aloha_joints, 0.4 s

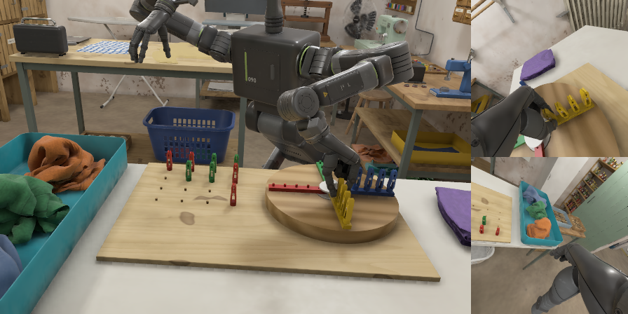R joints 135 53 -90 121 -90 90 -112, 437 -185 273, 0 0 -100, 100 0 0, 96, tips 15 -12 123, 21 106 124, 4 106 125, -13 107 122, -28 104 102. L joints 123 54 -126 82 82 -107 153, 494 497 79, 9 11 -99, 63 -78 -2, 0, tips 16 -36 124, 16 -56 126, 7 -45 63, -10 -43 56, -22 -41 51. Torso joints 189. Base. Camera 1253 773 510, -72 -55 -42, -62 78 4
[2.140, 0.940, -2.194, 1.434, 1.424, -1.868, 2.670, 0.00, 0.016, -0.036, 0.124, 0.016, -0.056, 0.126, 0.007, -0.045, 0.063, -0.010, -0.043, 0.056, -0.022, -0.041, 0.051, 2.363, 0.928, -1.565, 2.109, -1.576, 1.572, -1.960, 1.00, 0.015, -0.012, 0.123, 0.021, 0.106, 0.124, 0.004, 0.106, 0.125, -0.013, 0.107, 0.122, -0.028, 0.104, 0.102, 0.189, 0.000, 0.000, 0.000]

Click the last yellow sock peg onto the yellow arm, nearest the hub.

[2.138, 0.941, -2.194, 1.436, 1.422, -1.866, 2.672, 0.00, 0.017, -0.048, 0.120, 0.018, -0.045, 0.122, 0.007, -0.045, 0.062, -0.010, -0.043, 0.055, -0.021, -0.041, 0.051, 2.362, 0.928, -1.565, 2.109, -1.576, 1.572, -1.960, 1.00, 0.015, -0.012, 0.123, 0.021, 0.106, 0.124, 0.004, 0.106, 0.125, -0.013, 0.107, 0.122, -0.028, 0.104, 0.102, 0.189, 0.000, 0.000, 0.000]
